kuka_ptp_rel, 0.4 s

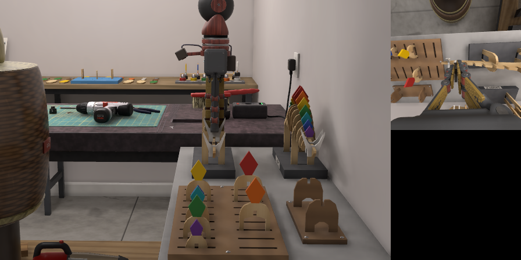R joints -4 27 32 90 -2 31 8, 594 39 133, 0 -2 -100, 3 100 -2, 5. Torso joints 414. Camera 527 -1311 382, 2 98 -19, 100 -2 0

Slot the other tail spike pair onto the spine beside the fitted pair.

PTP_REL {A1 -0.04, A2 0.89, A3 0.32, A4 -0.47, A5 -0.06, A6 -0.75, A7 0.10}
GRIP(0.0)
